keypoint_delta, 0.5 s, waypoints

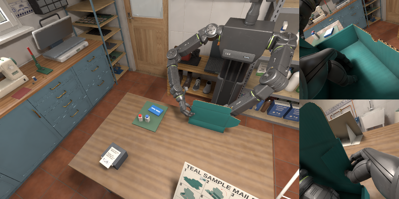R 220 839 666, 80 47 -37, -46 9 -88, 0, tips 12 36 101, 21 47 104, 3 48 104, -11 49 102, -23 46 92. L 348 965 704, 9 97 24, 93 1 -38, 22, tips 13 -22 105, 18 -57 105, 3 -56 105, -11 -57 101, -23 -59 91. Base. Camera 1832, -6 71 70, 100 9 0

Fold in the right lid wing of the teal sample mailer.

R489507471506496515507502516t503518491i496486494m501494497r501496499l500501500 L500509503507498501499499505t500500500i500501500m500491503r498482503l500500500 B500500500
